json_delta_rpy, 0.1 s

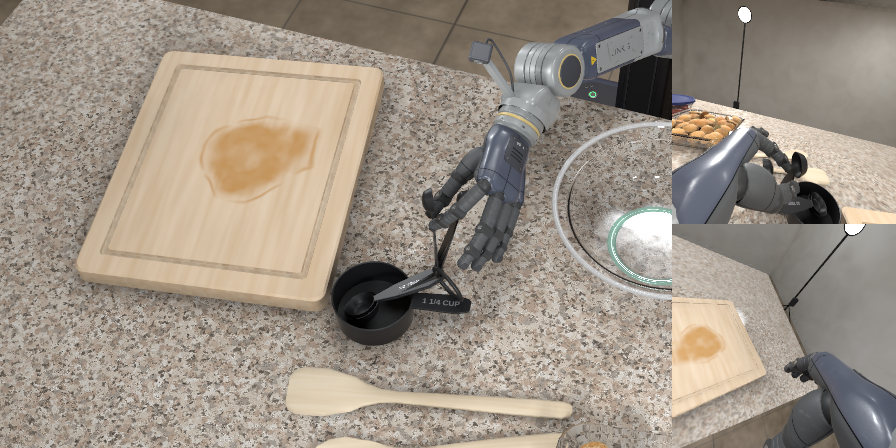R 592 2 346, 0 0 -100, 100 0 0, 96, tips 15 -12 123, 21 106 124, 4 106 125, -13 107 122, -28 104 102. L 594 531 147, 82 0 -58, -20 -93 -29, 50, tips 19 -35 125, 21 -62 126, 4 -139 114, -15 -134 108, -36 -120 89. Camera 905 1315 1264, -14 -59 -80, -93 36 -11

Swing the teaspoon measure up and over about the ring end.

{"left": {"position": {"x": 1.1, "y": 0.0, "z": -0.6}, "rotation": {"roll": -0.1, "pitch": -0.9, "yaw": 0.0}, "grip": 0.37}}
